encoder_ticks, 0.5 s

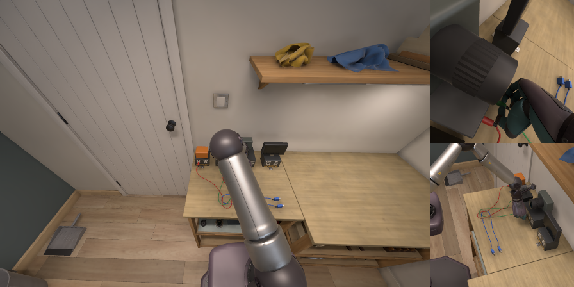R joints -26 60 -32 85 19 37 90, 612 10 30, 14 37 -92, -3 -93 -37, 0, tips 18 37 105, 19 56 107, 6 44 63, -10 42 56, -22 42 51. Torso joints 691. Base. Camera 26 157 801, 73 2 -69, 3 -100 0
1757,2726,1685,3020,2260,2471,3068,0,18,37,105,19,56,107,6,44,63,-10,42,56,-22,42,51,691,0,0,2048

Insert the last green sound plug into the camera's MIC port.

1759,2737,1681,2997,2261,2490,3080,0,21,55,93,23,37,94,6,45,63,-11,43,55,-21,42,51,691,0,0,2048
